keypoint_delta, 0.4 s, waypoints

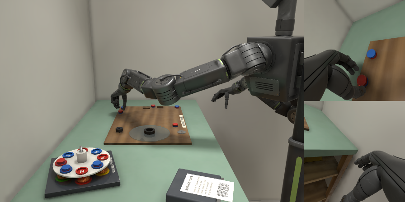R 388 417 1405, -35 93 -3, -58 -20 79, 81, tips 13 -10 103, 18 89 104, 3 90 105, -11 90 102, -24 88 86. L -165 390 1255, 0 100 0, 75 0 -67, 33, tips 13 -17 104, 20 -63 106, 6 -62 105, -8 -33 56, -18 -33 50. Base. Camera 430, 0 27 96, 100 1 0

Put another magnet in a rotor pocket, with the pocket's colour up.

R500500500 L499517500504500497497500503t500501500i500500500m500500500l500500500 B500500500
